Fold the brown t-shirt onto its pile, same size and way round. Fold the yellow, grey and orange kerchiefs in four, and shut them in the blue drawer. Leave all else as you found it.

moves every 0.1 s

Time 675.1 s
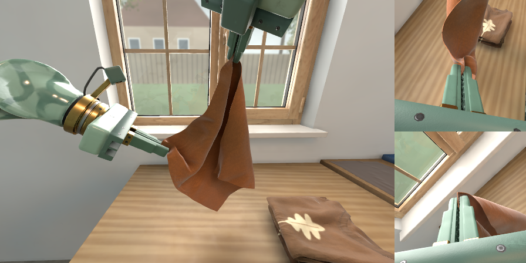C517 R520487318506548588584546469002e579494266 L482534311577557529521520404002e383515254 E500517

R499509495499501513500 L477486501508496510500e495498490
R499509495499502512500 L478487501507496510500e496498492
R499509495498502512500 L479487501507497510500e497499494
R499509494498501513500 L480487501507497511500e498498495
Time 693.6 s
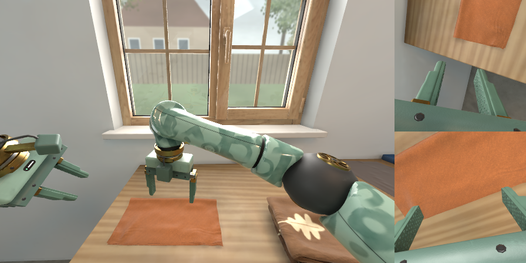C517 R484574323497600505598504479106e549537292 L430557311517581556501557418040e368542241 E500517

R487506504497486498500 L500490499
R488506503498487498504 L500491499
R491505502499490499500 L500493499500500499500
R493503501499493499500 L500495500
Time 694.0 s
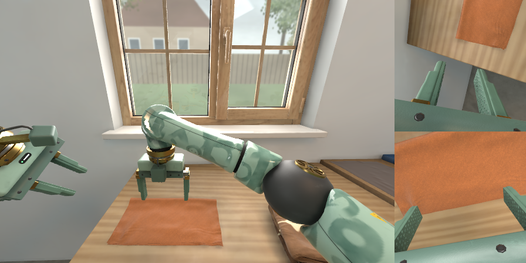C517 R479577325499600500600501499110e540540290 L430554311519581556501557418040e368541241 E500517

R497502501
R499501500500498500500 L500498499
L500499499
hold
hold
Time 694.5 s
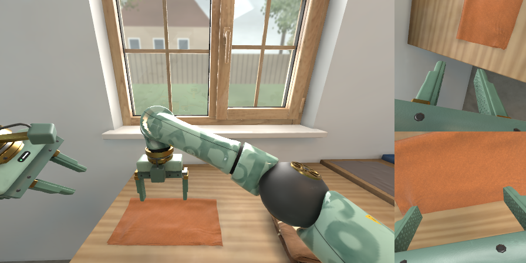C517 R478577325500600500600500502110e538541290 L430553311519581556501557418040e368541241 E500517

R500501500
R500505500
R501511500
R502516501
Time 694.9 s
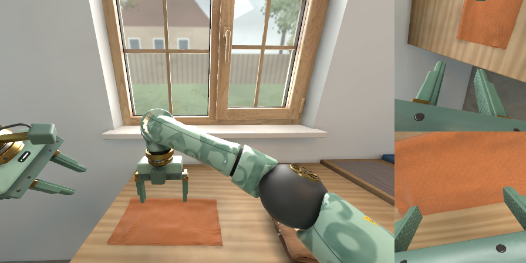C517 R478580325500600500600500502110e538542290 L430553311519581556501557418040e368541241 E500517

R501519501
R501522501
R501524501
R502525501
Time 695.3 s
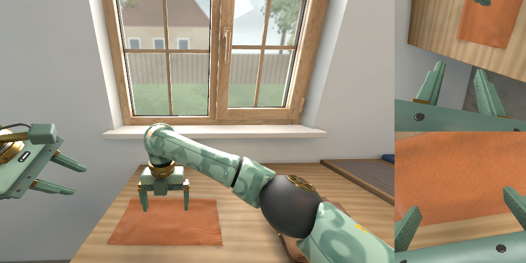C517 R479589326500600500600500501110e539549291 L430553311519581556501557418040e368541241 E500517

R501523501
R501520501501501500500
R501515500
R501511500
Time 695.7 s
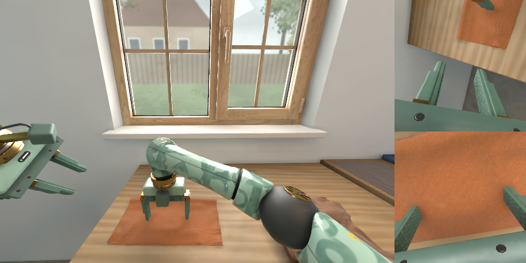C517 R479598326500600500600500501110e541555291 L430553311519581556501557418040e368541241 E500517

R501506500
hold
hold
R500499500
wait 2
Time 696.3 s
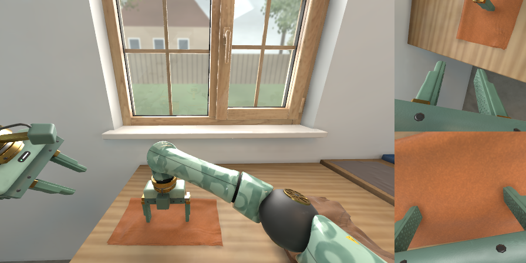C517 R479600327500600501600500501110e541556291 L430553311519581556501557418040e368541241 E500517

R500500499
R500502499
R500503499
R500503500
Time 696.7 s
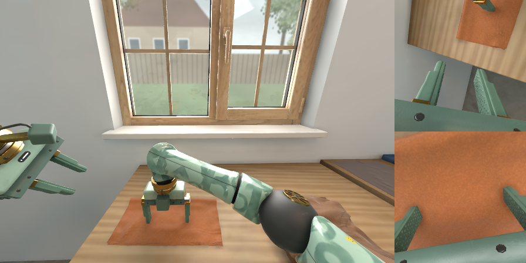C517 R479601326500600501600500501110e541556291 L430553311519581556501557418040e368541241 E500517

R500503500
R501503500
R501504500
hold
R500503500
R500503500499500500495
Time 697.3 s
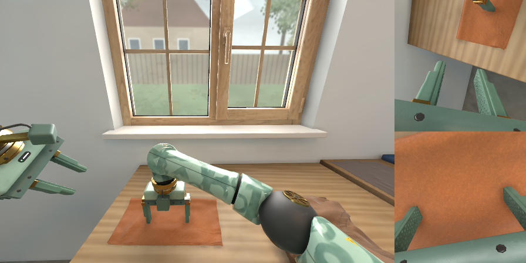C517 R479601327500600501600500501110e540557291 L430553311519581556501557418040e368541242 E500517

hold
R500503500500500500500
hold
R501503499500500500496
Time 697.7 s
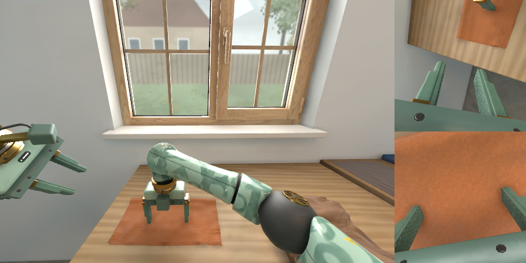C517 R479601327500600500600500501105e540557291 L430553311519581556501557418040e368541242 E500517

hold
R500503500500500500495
hold
R500503500500500500495
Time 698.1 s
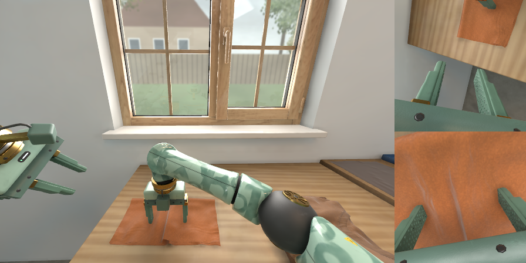C517 R479601327500600500600500501096e540557291 L430553311519581556501557418040e368541242 E500517

hold
R501503499500500500495
hold
R500503499500501500495
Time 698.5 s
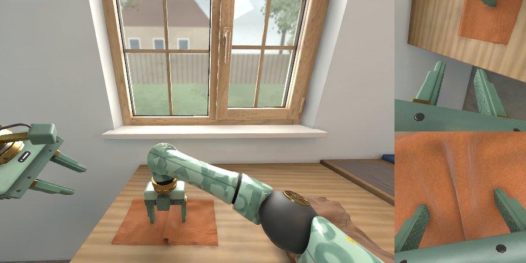C517 R479601327500600501600500501086e541557291 L430553311519581556501557418040e368541242 E500517

hold
R500503500500500500496
hold
R500503500500500500494
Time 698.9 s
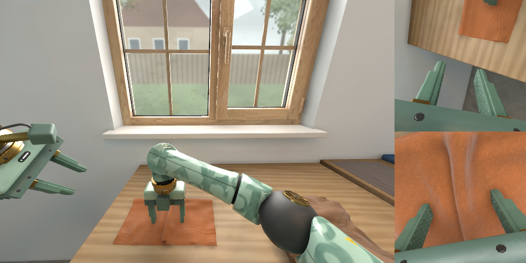C517 R479601327500600501600500501078e541557291 L430553311519581556501557418040e368541242 E500517

hold
R501503499500500500496
hold
R500503500499500500495
